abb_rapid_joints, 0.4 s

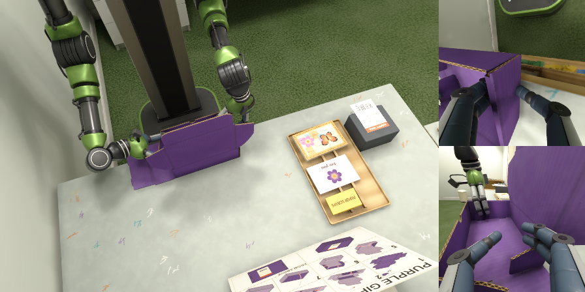R joints 6 10 57 63 -107 -32, 491 -38 73, 33 92 -20, 94 -30 18, 33, tips 0 -25 145, 12 24 146, -12 25 146. L joints -4 -8 99 -14 -81 -84, 451 161 28, 17 -45 -88, 10 89 -44, 18, tips 0 14 142, 12 -23 147, -12 -20 148. Torso joints 701. Base. Camera 1008 31 974, -47 7 -88, 29 95 -8
T_ROB_R: MoveAbsJ [6.2,10.4,56.6,63.4,-107.4,-31.7], vmax, fine, tool0;
T_ROB_R: g_MoveTo 32.7;
T_ROB_R: Set_thumb [0.0,-25.3,144.8];
T_ROB_R: Set_index [11.5,24.3,146.2];
T_ROB_R: Set_middle [-11.5,24.6,146.4];
T_ROB_L: MoveAbsJ [-4.1,-8.2,99.3,-14.4,-81.1,-84.2], vmax, fine, tool0;
T_ROB_L: g_MoveTo 18.1;
T_ROB_L: Set_thumb [0.0,13.9,141.8];
T_ROB_L: Set_index [11.5,-22.6,146.6];
T_ROB_L: Set_middle [-11.5,-20.0,147.7];
Set_torso [701.2];
Set_base [0.0,0.0,0.0];

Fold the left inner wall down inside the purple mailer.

T_ROB_R: MoveAbsJ [6.2,11.0,54.8,63.5,-107.2,-32.6], vmax, fine, tool0;
T_ROB_R: g_MoveTo 33.1;
T_ROB_R: Set_thumb [0.0,-25.0,144.8];
T_ROB_R: Set_index [11.5,24.4,146.2];
T_ROB_R: Set_middle [-11.5,24.5,146.6];
T_ROB_L: MoveAbsJ [-3.7,-8.2,99.4,-14.0,-81.1,-84.8], vmax, fine, tool0;
T_ROB_L: g_MoveTo 2.6;
T_ROB_L: Set_thumb [0.0,2.9,137.8];
T_ROB_L: Set_index [11.5,-6.0,140.6];
T_ROB_L: Set_middle [-11.5,1.6,138.7];
Set_base [-0.1,0.0,0.0];
